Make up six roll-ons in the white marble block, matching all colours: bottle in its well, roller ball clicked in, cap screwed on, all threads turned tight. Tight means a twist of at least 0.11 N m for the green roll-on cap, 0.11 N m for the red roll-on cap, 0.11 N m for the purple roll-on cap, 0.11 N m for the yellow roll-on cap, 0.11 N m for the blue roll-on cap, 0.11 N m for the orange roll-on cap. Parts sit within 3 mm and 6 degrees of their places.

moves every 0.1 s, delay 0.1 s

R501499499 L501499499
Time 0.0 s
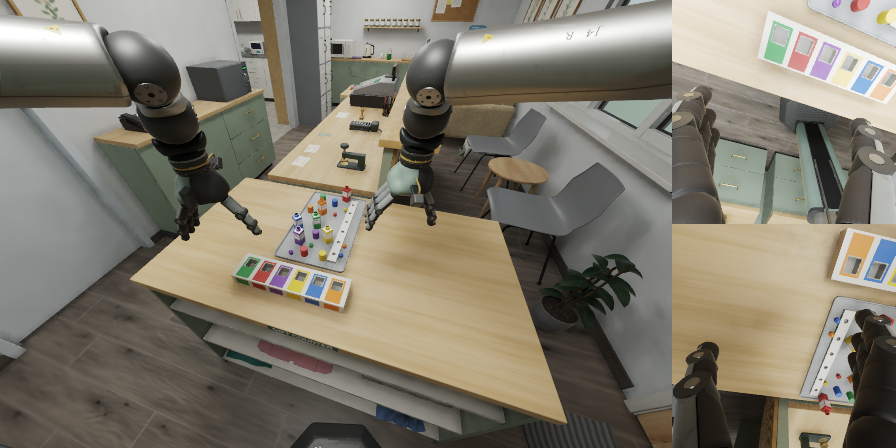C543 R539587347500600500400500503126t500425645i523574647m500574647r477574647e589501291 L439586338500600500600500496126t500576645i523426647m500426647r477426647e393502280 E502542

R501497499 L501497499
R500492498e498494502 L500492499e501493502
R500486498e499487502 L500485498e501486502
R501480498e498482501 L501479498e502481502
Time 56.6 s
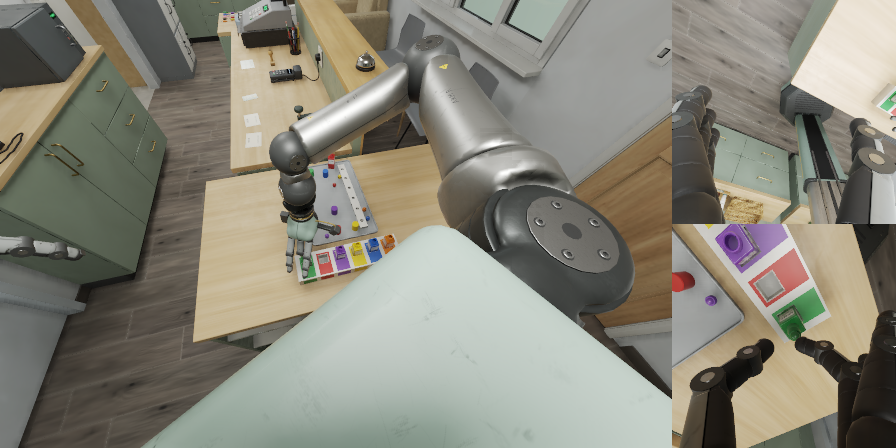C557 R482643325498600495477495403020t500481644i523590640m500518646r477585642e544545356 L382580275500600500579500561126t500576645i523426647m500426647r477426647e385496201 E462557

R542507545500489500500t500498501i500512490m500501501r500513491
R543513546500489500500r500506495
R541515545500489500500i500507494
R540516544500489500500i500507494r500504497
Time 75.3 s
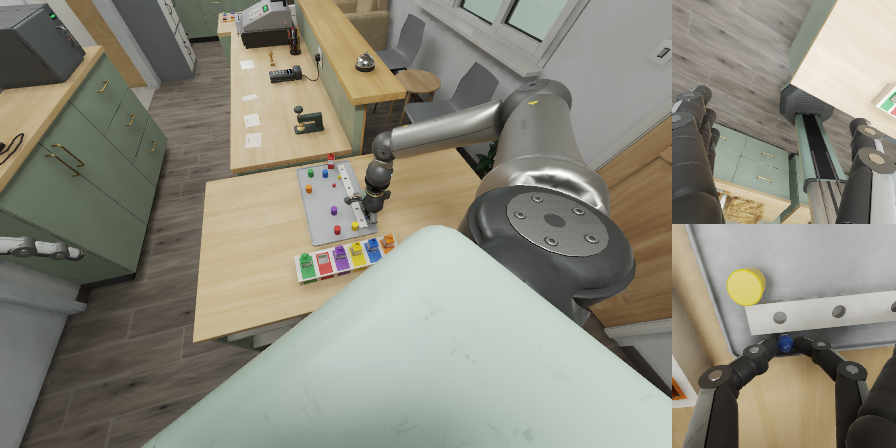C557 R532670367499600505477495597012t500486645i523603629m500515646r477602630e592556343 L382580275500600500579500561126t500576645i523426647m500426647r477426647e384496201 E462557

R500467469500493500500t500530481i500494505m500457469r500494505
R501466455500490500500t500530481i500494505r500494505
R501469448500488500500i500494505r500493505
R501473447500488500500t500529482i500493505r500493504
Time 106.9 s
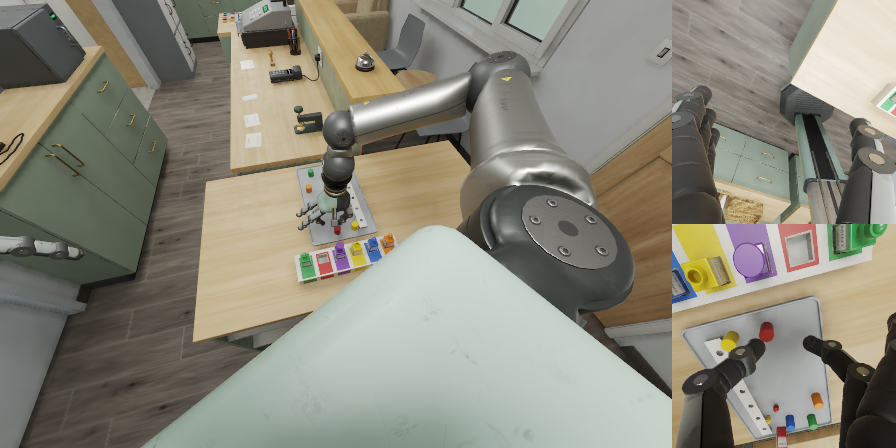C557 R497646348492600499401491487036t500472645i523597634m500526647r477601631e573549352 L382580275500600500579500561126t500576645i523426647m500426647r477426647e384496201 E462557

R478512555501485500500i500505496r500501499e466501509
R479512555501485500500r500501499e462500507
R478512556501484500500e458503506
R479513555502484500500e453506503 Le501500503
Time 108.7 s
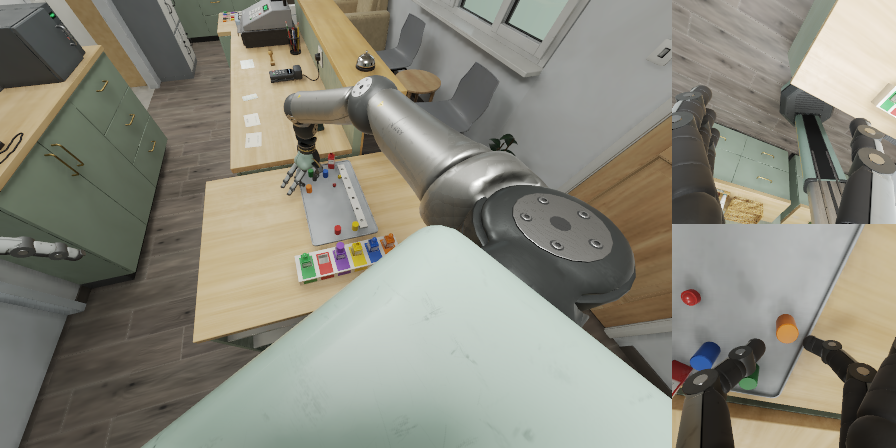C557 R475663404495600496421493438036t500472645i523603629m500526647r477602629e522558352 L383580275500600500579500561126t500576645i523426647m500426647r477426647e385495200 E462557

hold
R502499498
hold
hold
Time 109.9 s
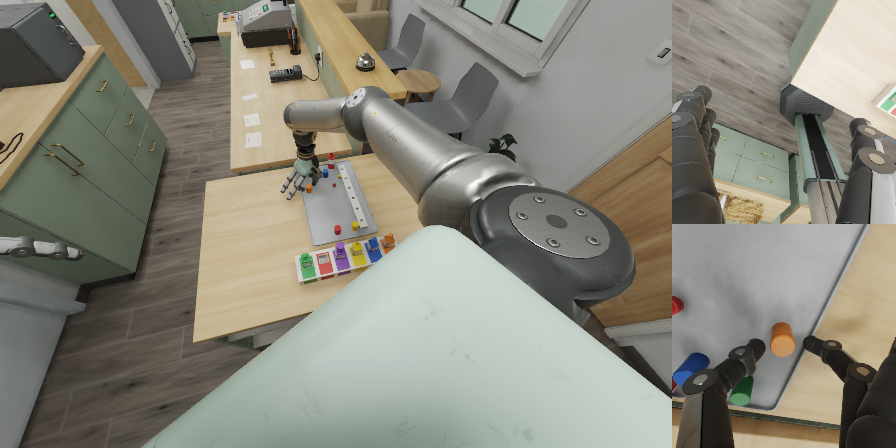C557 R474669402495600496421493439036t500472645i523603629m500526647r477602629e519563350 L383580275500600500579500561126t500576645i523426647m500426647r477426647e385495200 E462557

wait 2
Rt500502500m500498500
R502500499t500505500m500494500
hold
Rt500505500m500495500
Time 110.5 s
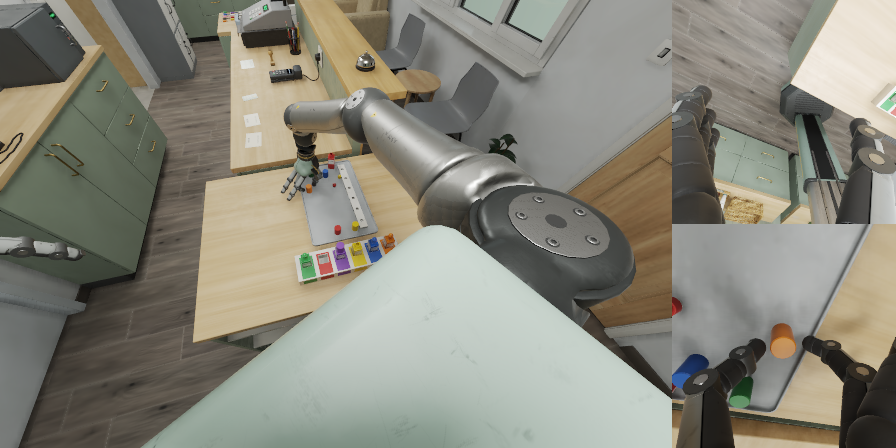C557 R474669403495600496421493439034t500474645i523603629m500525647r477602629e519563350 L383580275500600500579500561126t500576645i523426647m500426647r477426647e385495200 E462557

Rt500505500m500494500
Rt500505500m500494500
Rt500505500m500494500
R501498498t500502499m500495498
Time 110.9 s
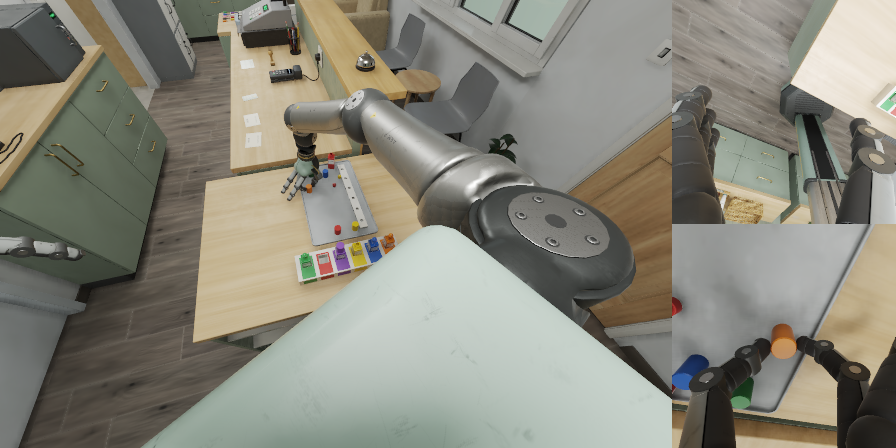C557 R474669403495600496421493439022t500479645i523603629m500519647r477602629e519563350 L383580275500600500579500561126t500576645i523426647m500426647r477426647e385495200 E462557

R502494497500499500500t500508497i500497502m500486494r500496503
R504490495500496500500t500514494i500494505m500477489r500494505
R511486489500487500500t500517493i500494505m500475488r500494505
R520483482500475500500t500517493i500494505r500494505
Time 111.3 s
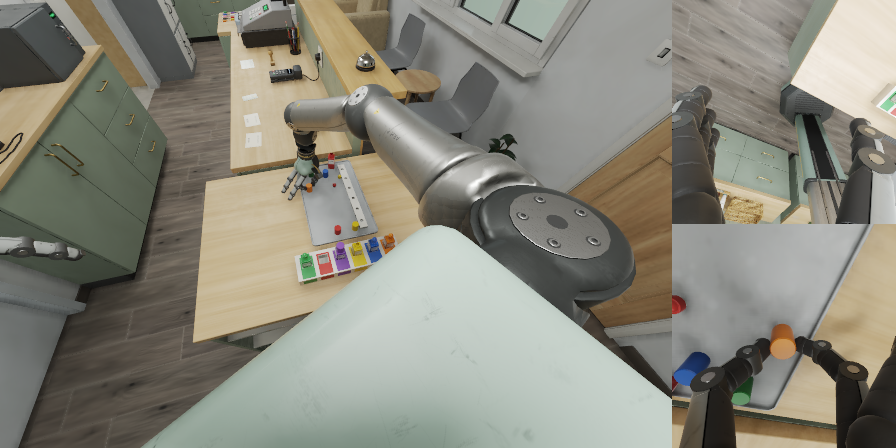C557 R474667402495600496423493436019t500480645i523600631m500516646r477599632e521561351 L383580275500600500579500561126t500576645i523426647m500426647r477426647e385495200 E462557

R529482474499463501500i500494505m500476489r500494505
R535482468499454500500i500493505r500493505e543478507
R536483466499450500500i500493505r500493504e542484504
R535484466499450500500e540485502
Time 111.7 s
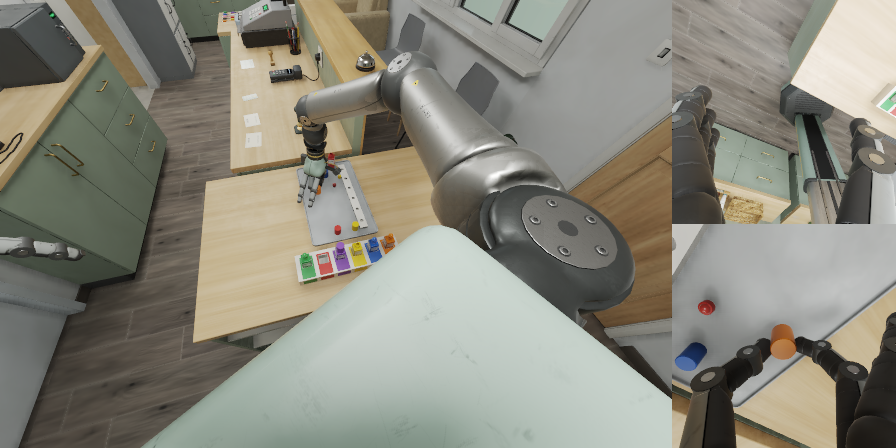C557 R485660392497600494466494406018t500480644i523593637m500516646r477593637e540550356 L383580275500600500579500561126t500576645i523426647m500426647r477426647e385495200 E462557

R535485466499450500500i500494503r500494504e539488499
R534486466499450500500r500493504
R535486465499449500500e537491495
R535486466499450500500i500495503r500497502e535494493
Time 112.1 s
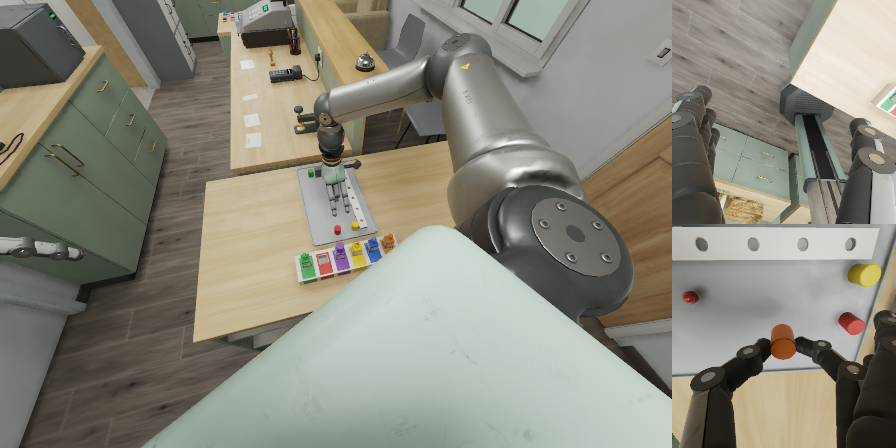C557 R501654378502600494541494409018t500480644i523586641m500516646r477586642e558544355 L382580275500600500579500561126t500576645i523426647m500426647r477426647e385495200 E462557

R535486466499450500500i500494503r500497501
R535487466500450500500
R534487467500451500500r500499500
R535487467499451500500i500497501r500498501
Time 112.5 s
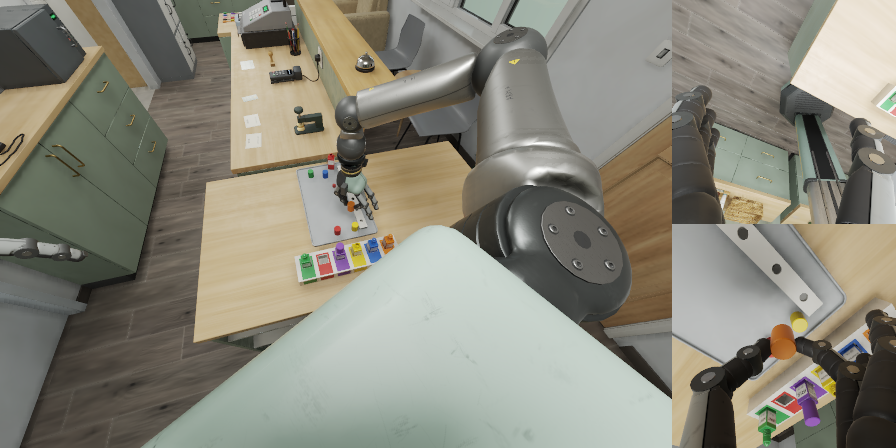C557 R517648363506600498593494463018t500480644i523580644m500516646r477580644e576541350 L382581275500600500579500561126t500576645i523426647m500426647r477426647e384496201 E462557

R535487466499450500500
R535489466500450500500
R535490465500449500500
R534491467499451500500
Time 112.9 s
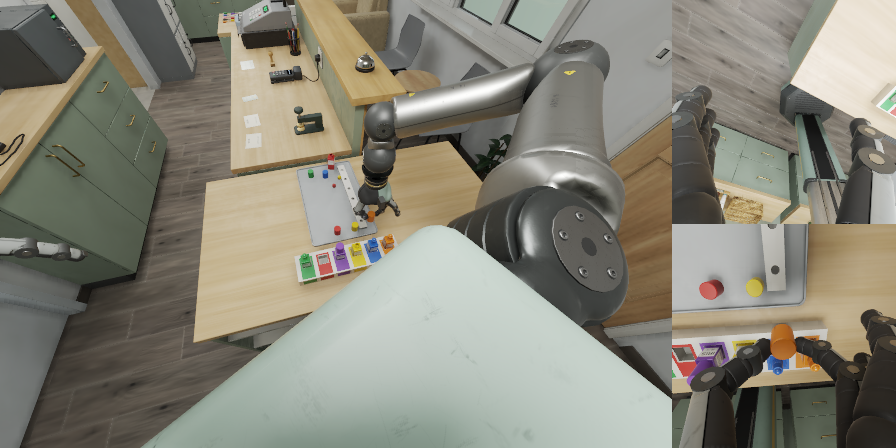C557 R532643350506600503593493537018t500480644i523577645m500516646r477579645e595544341 L382581275500600500579500561126t500576645i523426647m500426647r477426647e384496201 E462557

R528496473499460500500
R519502481500472500500
R510505490500484500500
R504506497
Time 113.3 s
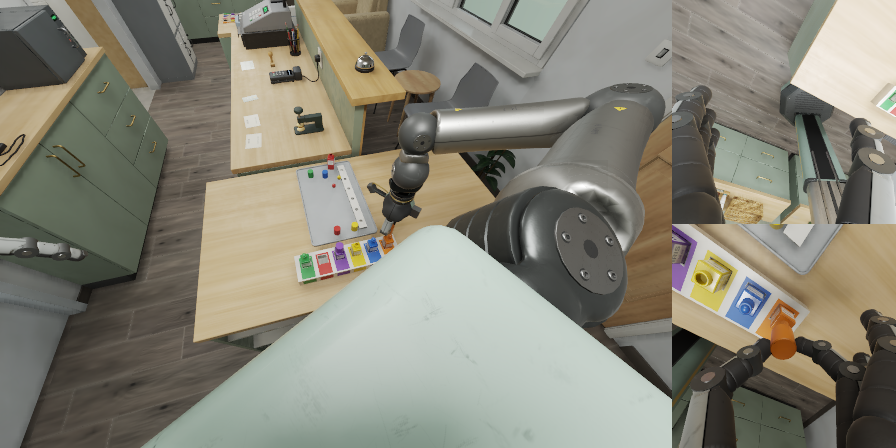C557 R544642339504600506555493583018t500480644i523577645m500516646r477578645e611551327 L382581275500600500579500561126t500576645i523426647m500426647r477426647e384496201 E462557

R501504499500499499500
hold
hold
hold
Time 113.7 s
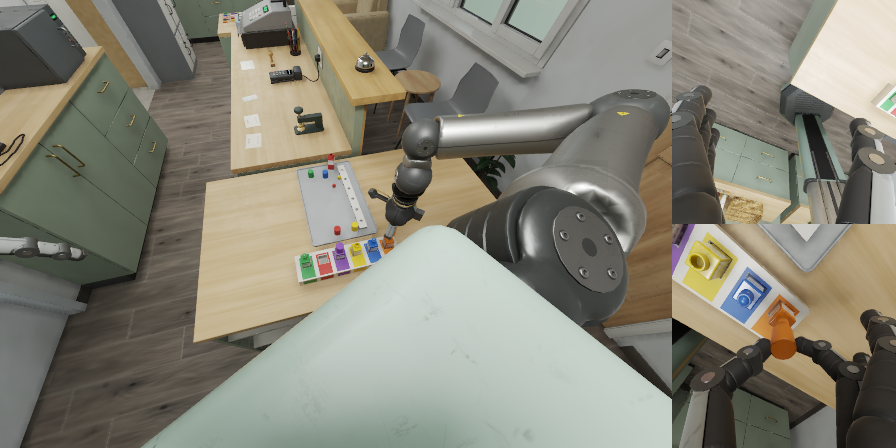C557 R546644338504600506550493586018t500480644i523577645m500516646r477578645e612552326 L382581275500600500579500561126t500576645i523426647m500426647r477426647e384496201 E462557

hold
hold
R498499500
hold
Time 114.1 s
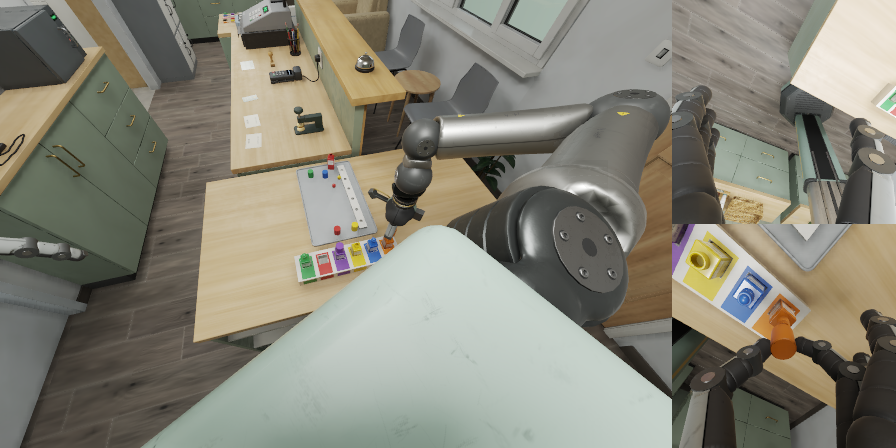C557 R546644338504600506551493586018t500480644i523577645m500516646r477578645e612552326 L382581275500600500579500561126t500576645i523426647m500426647r477426647e384496201 E462557

hold
hold
hold
R502501499499500501500
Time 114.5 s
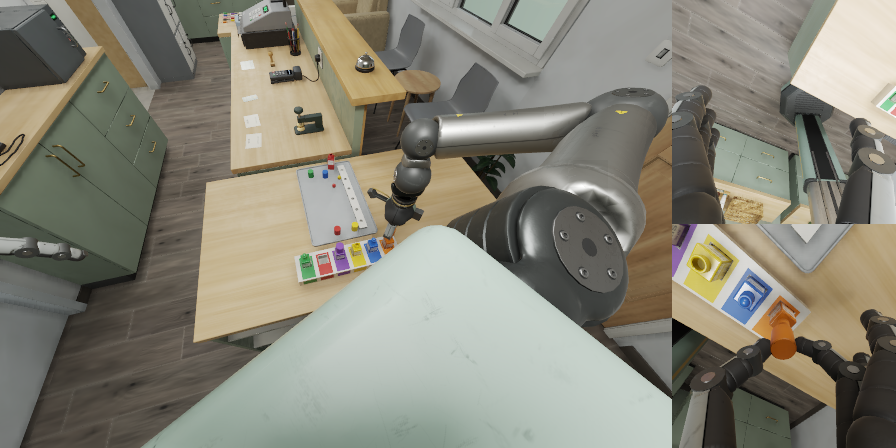C557 R545644338504600506551493586018t500480644i523577645m500516646r477578645e611552327 L382581275500600500579500561126t500576645i523426647m500426647r477426647e384496201 E462557

R504503500499500502500
R504504500
R503504499500499500500
R501507499500493500500
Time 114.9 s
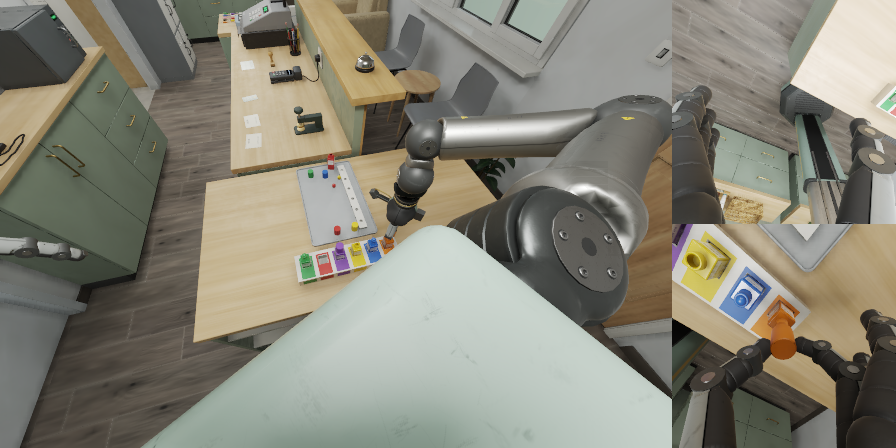C557 R546645338502600505550495586018t500480644i523577645m500516646r477578645e613553324 L382581275500600500579500561126t500576645i523426647m500426647r477426647e384496201 E462557

R500510499500487500500
R500511499500486500500
R500508499500491501500
R500505499500505500500
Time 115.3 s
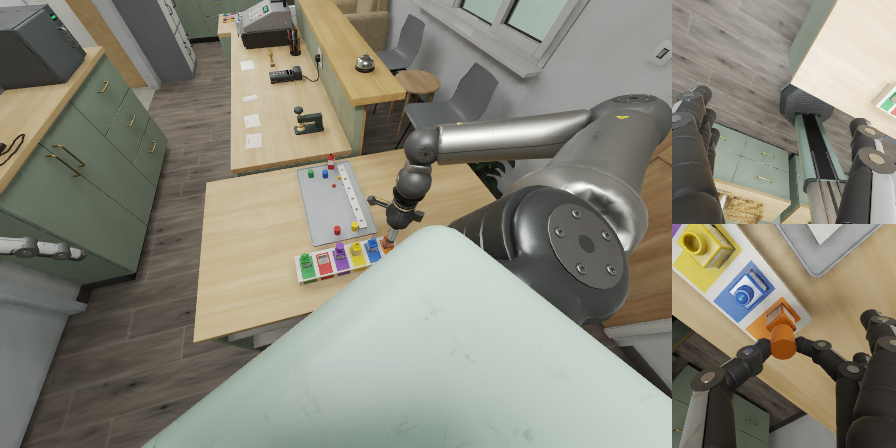C557 R546650338502600505535495594018t500480644i523577645m500516646r477578645e613553325 L382581275500600500579500561126t500576645i523426647m500426647r477426647e384496201 E462557

R500501499500521500500
R500500499500537500500
R501501499500549499500
R500501499500554499500
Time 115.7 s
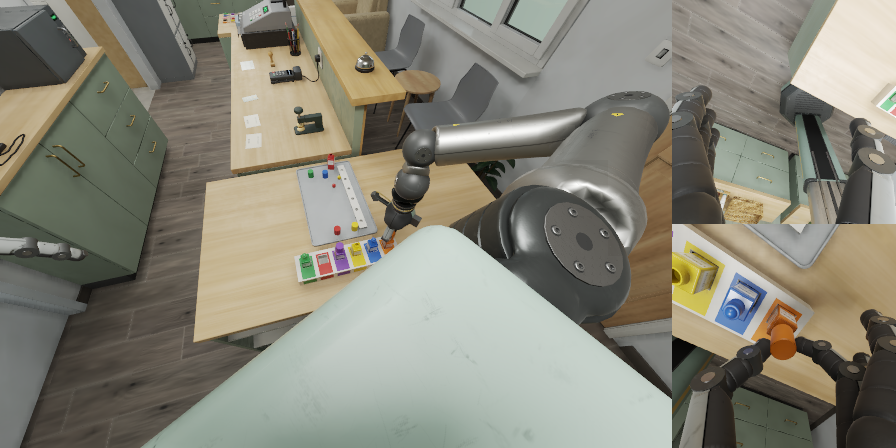C557 R546651338503600503569496572018t500480644i523577645m500516646r477578645e612553326 L382581275500600500579500561126t500576645i523426647m500426647r477426647e384496201 E462557

R500501499500555500500
R501500499501555500500
R501500499500555499500
R501501499500556499500
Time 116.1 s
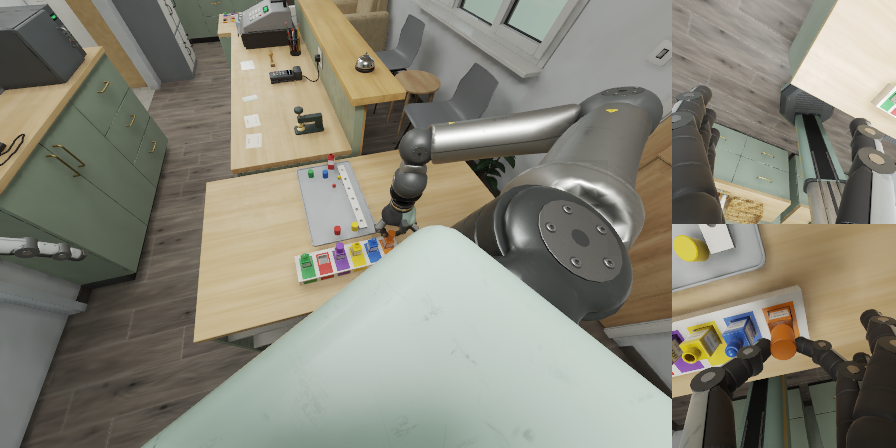C557 R546651338504600501600496498018t500481644i523577645m500516646r477578645e610552328 L382581275500600500579500561126t500576645i523426647m500426647r477426647e384496201 E462557

R500501499500555499500
R500500499500556500500
R501501499500556500500
R501501500500555499500
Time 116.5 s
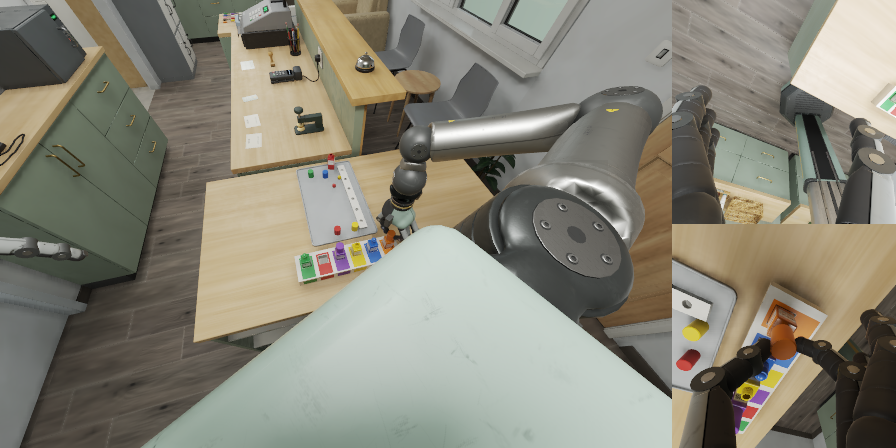C557 R546651338503600497566496425018t500481644i523577645m500516646r477578645e610552328 L382581275500600500579500561126t500576645i523426647m500426647r477426647e384496201 E462557

R501500499500556499500
R501500499500556500500
R500501499500555500500e505504494
R500501499500554500500
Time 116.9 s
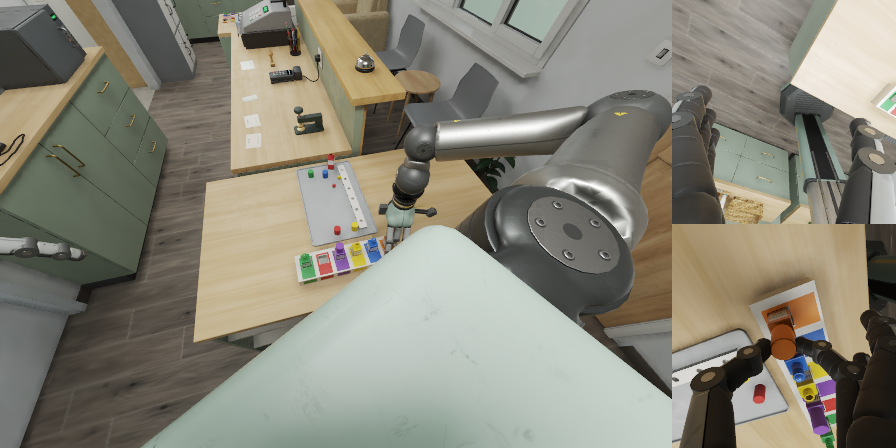C557 R546651338500600495487495401018t500481644i523577645m500516646r477578645e612552326 L382581275500600500579500561126t500576645i523426647m500426647r477426647e384496201 E462557

R501500499500552500500
R501500499500541500500
R501500499500526500500
R501500499500519500500
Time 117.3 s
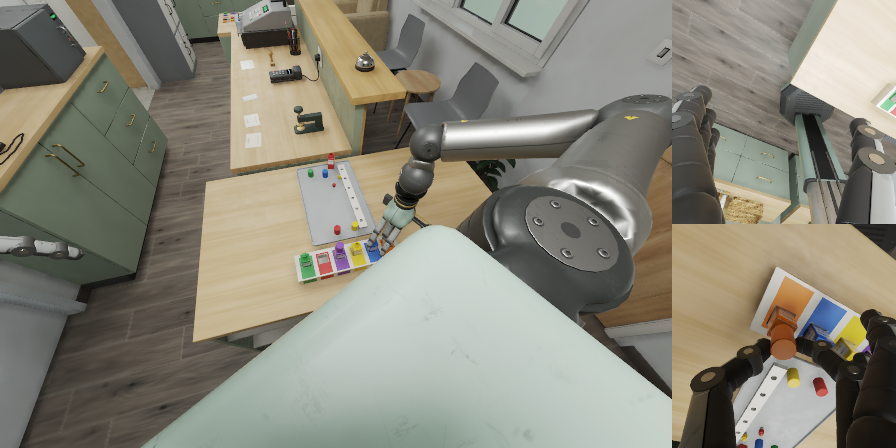C557 R546650338496600497428495431018t500481644i523577645m500517646r477578645e614552323 L382580275500600500579500561126t500576645i523426647m500426647r477426647e384495201 E462557

R501500499500518500500
R500500499500518500500
R500500499500520499500
R501500499499533499500
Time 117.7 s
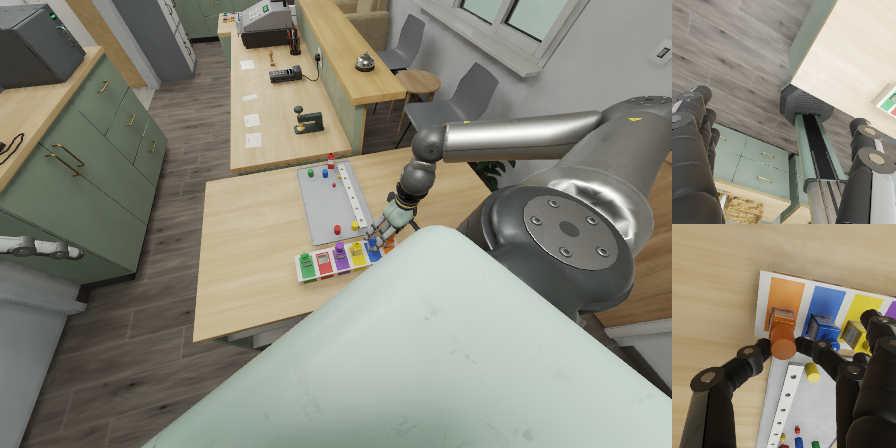C557 R546650338496600498411495454018t500481644i523577645m500517646r477578645e615552322 L382580275500600500579500561126t500576645i523426647m500426647r477426647e384495201 E462557

R501501499500547500500e502503496
R501501499500553500500
R501500499500552500500
R501500499500539500500
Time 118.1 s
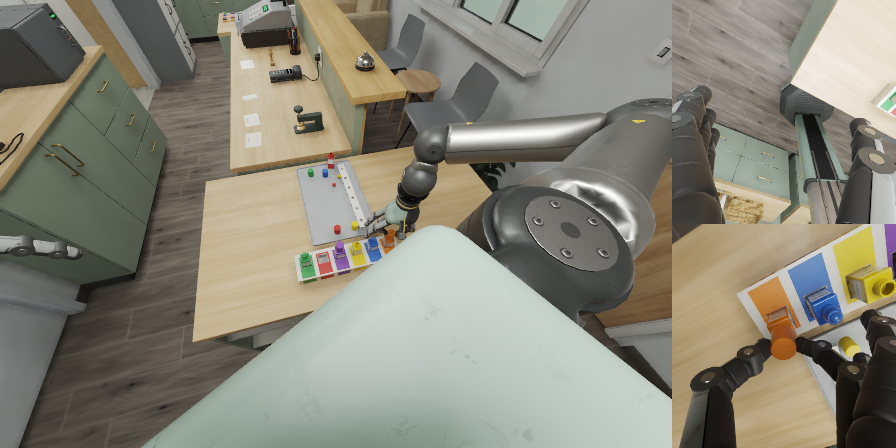C557 R546650338495600501403495522018t500481644i523577645m500517646r477578645e616552321 L382580275500600500579500561126t500576645i523426647m500426647r477426647e384495201 E462557

R500500499500525500500
R500500499500520499500
R500500499500519499500
R500500499500518500500
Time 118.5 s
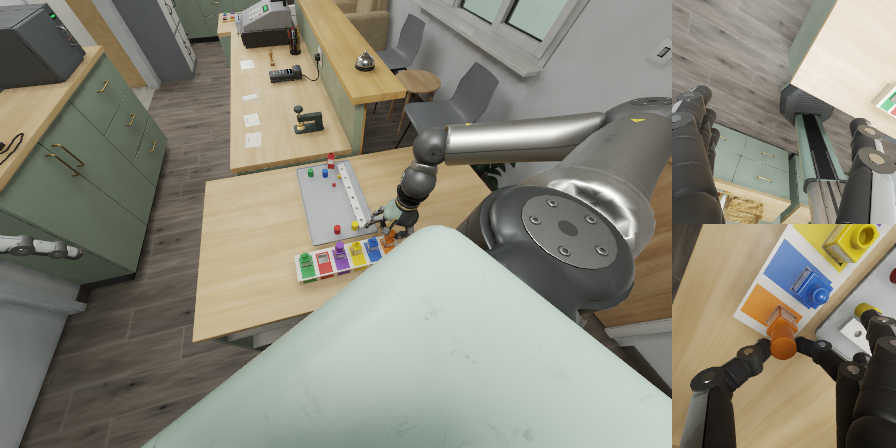C557 R546650338496600502419495559018t500481644i523577645m500516646r477578645e616552321 L382580275500600500579500561126t500576645i523426647m500426647r477426647e384495201 E462557

R500500499500520500500
R500500499500533500500
R500500499500545500500
R500500499500541500500
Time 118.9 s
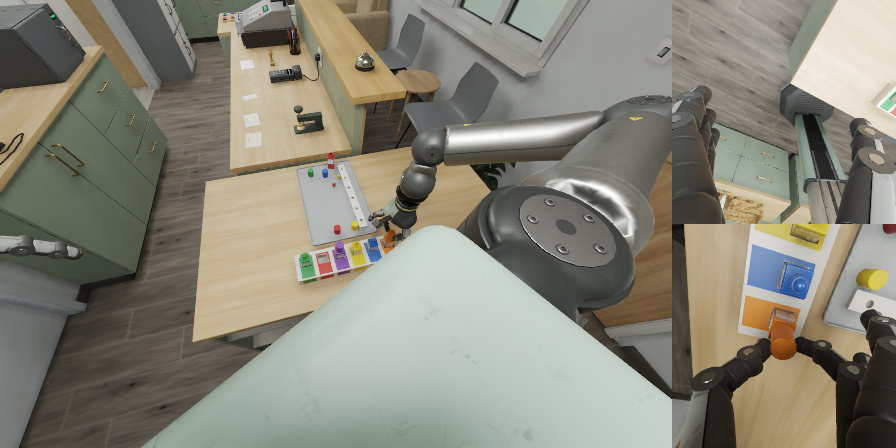C557 R546650338497600504452495587018t500481644i523577645m500516646r477578645e615552322 L382580275500600500579500561126t500576645i523426647m500426647r477426647e384495201 E462557

R500500499500530499500
R500500499500516499500
hold
hold
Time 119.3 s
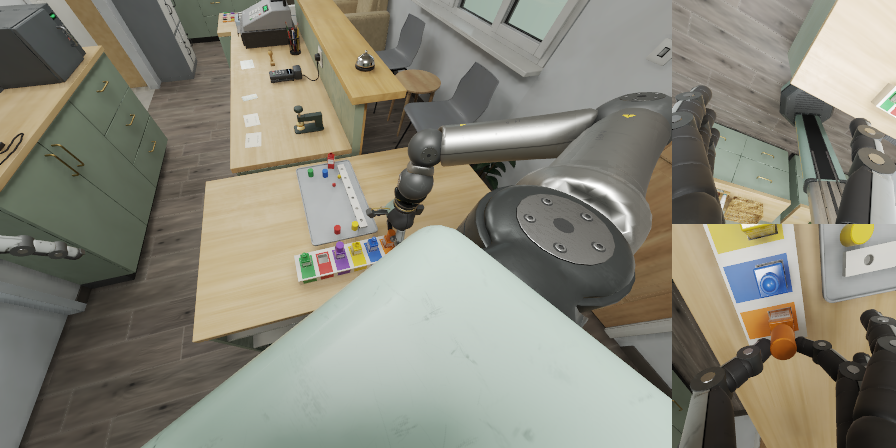C557 R546650338499600504487496599018t500481644i523577645m500516646r477578645e614552324 L382580275500600500579500561126t500576645i523426647m500426647r477426647e384495201 E462557

Rt500512495m500482493
R500499499t500504499m500494498
Rt500499500m500500501
R500499499501499500500m500501500
R500498498502495500500t500499500
R500497498504488501500m500501499
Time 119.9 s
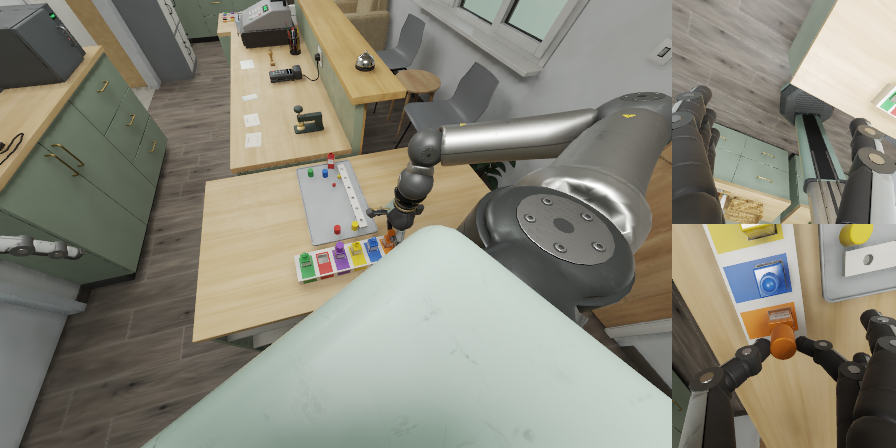C557 R546650338499600505486495599022t500479644i523577645m500518647r477578645e614552324 L382580275500600500579500561126t500576645i523426647m500426647r477426647e384495201 E462557

R501497498503474501500t500497500m500502500
R501498498501461500500t500494500i500508496m500506500r500508496
R500499499500453500500t500494500i500514492m500506500r500514492
R500499500500448501500t500496500i500514492r500518489
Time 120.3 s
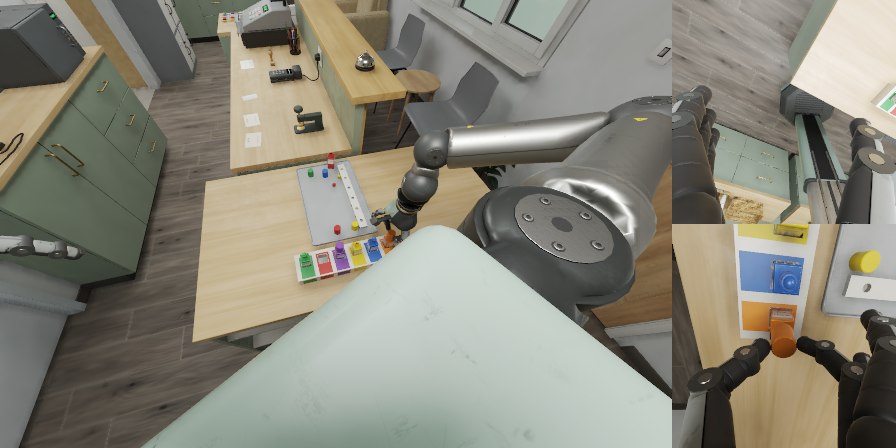C557 R546649338496600507451492587026t500477644i523578645m500521646r477579645e616551321 L382580275500600500579500561126t500576645i523426647m500426647r477426647e384495201 E462557

R501500500500445501500t500499500i500513492m500502500r500516489
R500499499500444501500i500510493r500511491e502501497
R500499499500445500500i500509494r500507494
R500499500501444500500i500507495
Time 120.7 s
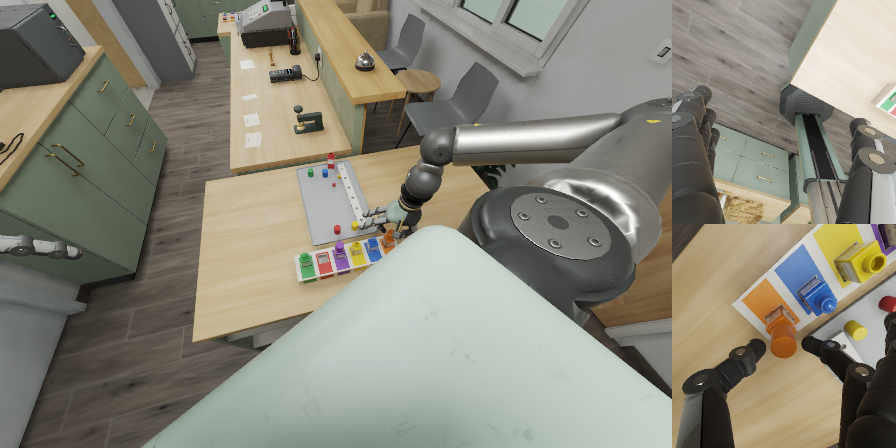C557 R546649338491600502403491524034t500473645i523594635m500525646r477598633e618551318 L382580275500600500579500561126t500576645i523426647m500426647r477426647e384495201 E462557

R500499500500445501500i500505496r500503498
R500500499500444500500i500503498
R500499499500444500500
R500499499500445500500
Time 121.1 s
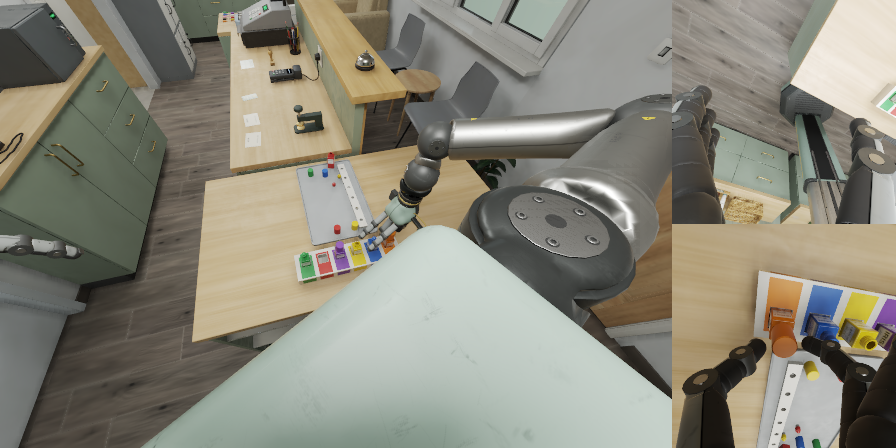C557 R546649338493600495419491443034t500473645i523601630m500525646r477603629e616550321 L382579275500600500579500561126t500576645i523426647m500426647r477426647e384495201 E462557

R499499499500445501500
R499500499500444501500
R500499499501445500500i500502498
R500499499501445500500
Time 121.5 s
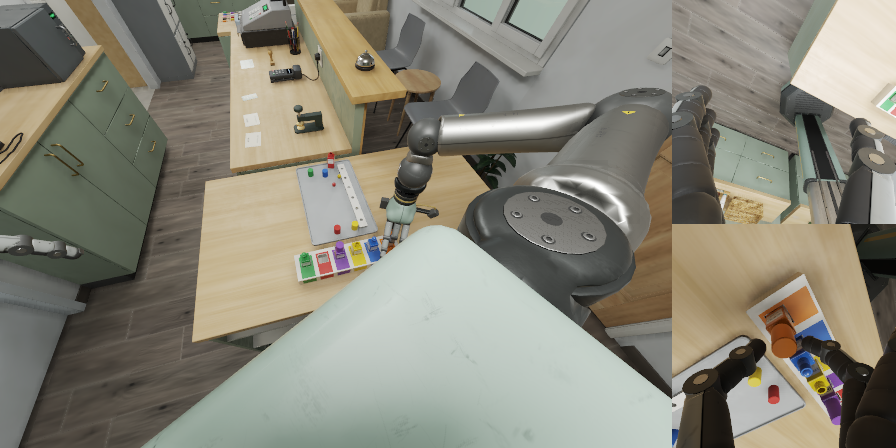C557 R546649338498600491490491401034t500473645i523601631m500525646r477603629e612551326 L382579275500600500579500561126t500576645i523426647m500426647r477426647e385495201 E462557

R499499498500444500500
R500499498500444500500
R500499498500444501500e493499508
R500499498500446500500
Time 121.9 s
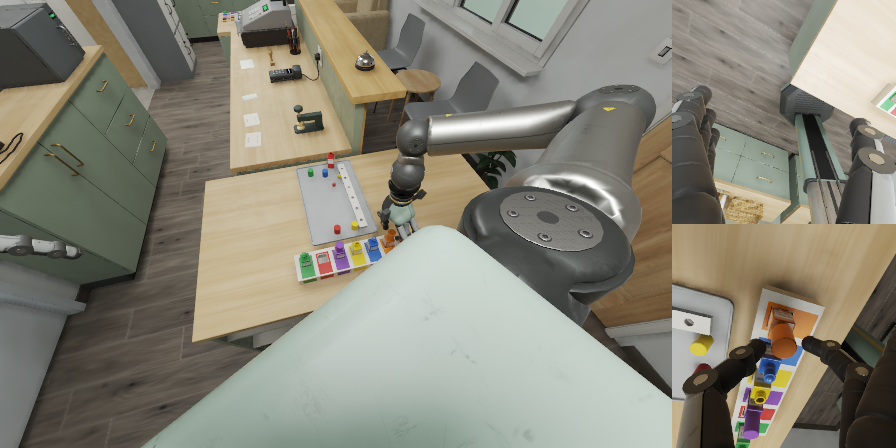C557 R546649338506600493568491427034t500473645i523601631m500525646r477603629e609552330 L382579275500600500579500561126t500576645i523426647m500426647r477426647e385495201 E462557

R499499498500445500500
R500500498500444500500
R500499499500446501500
R501499498500445501500
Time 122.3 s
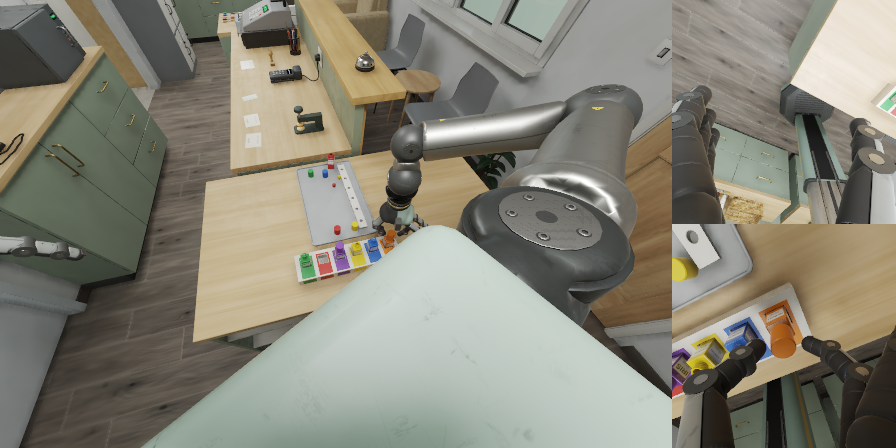C557 R546650338509600500600491502034t500473645i523601631m500525646r477603629e607553331 L382580275500600500579500561126t500576645i523426647m500426647r477426647e384495201 E462557

R501499498500445501500
R500499498500447501500
R501499499500457500500
R501499499500470500500
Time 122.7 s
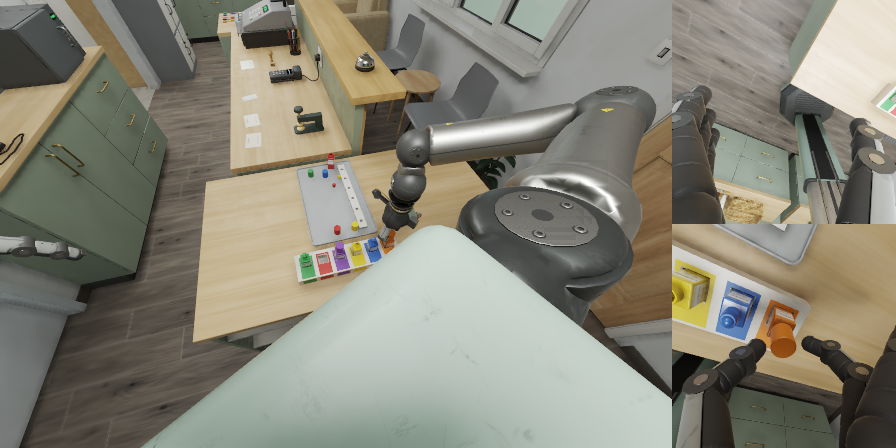C557 R546650338505600506566492575034t500473645i523601631m500525646r477603629e610552329 L382580275500600500579500561126t500576645i523426647m500426647r477426647e384495201 E462557

R500500499500484500500
hold
hold
hold
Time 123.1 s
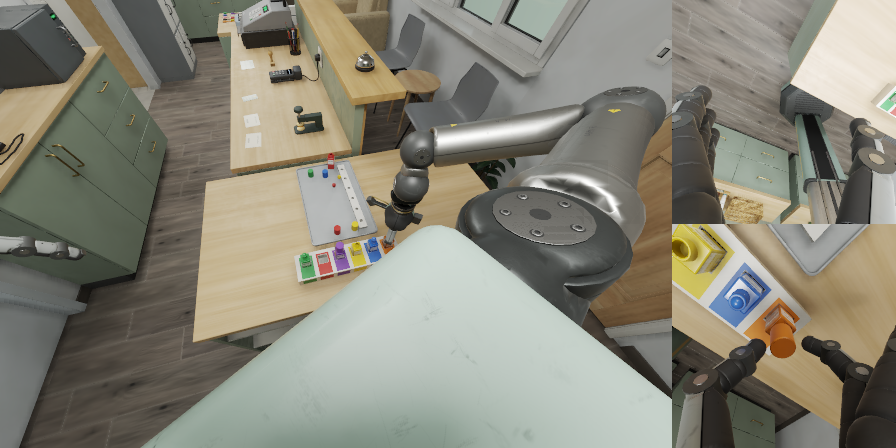C557 R546650338504600507542492590034t500473645i523601631m500525646r477603629e611552328 L382580275500600500579500561126t500576645i523426647m500426647r477426647e384495201 E462557

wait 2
R501498499
hold
R501499499
hold
